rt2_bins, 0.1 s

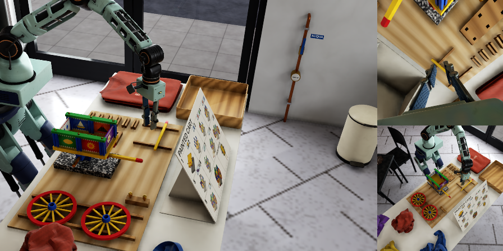R 616 -87 136, 0 -1 -100, -85 53 0, 26. Base. Camera 955 -1403 1070, -12 81 -57, 98 19 7

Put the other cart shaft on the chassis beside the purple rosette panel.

0 133 143 116 129 128 152 208 128 128 128
